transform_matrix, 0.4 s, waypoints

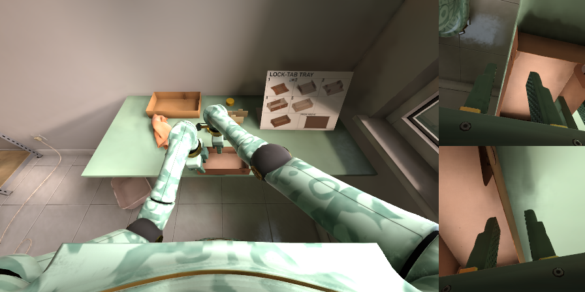R 537 0 806, -3 -7 -100, 100 0 -3, 30. L 418 70 847, 1 -18 -98, 100 -1 2, 36. Base. Head 0 54. Camera 129 0 1393, 58 0 -81, 0 -100 0
right matrix: -0.002 1.000 -0.026 0.537 0.997 0.000 -0.072 0.000 -0.072 -0.026 -0.997 0.806; gripper: 0.030
left matrix: 0.018 1.000 0.014 0.418 0.983 -0.015 -0.182 0.070 -0.182 0.017 -0.983 0.847; gripper: 0.036
base: 0.000 0.000 0.000
head: 0.000 0.948

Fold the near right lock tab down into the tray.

right matrix: -0.002 1.000 -0.024 0.537 0.998 0.001 -0.070 -0.010 -0.070 -0.024 -0.997 0.866; gripper: 0.050
left matrix: 0.018 1.000 0.014 0.418 0.983 -0.015 -0.182 0.071 -0.182 0.017 -0.983 0.847
base: 0.000 0.000 -0.001
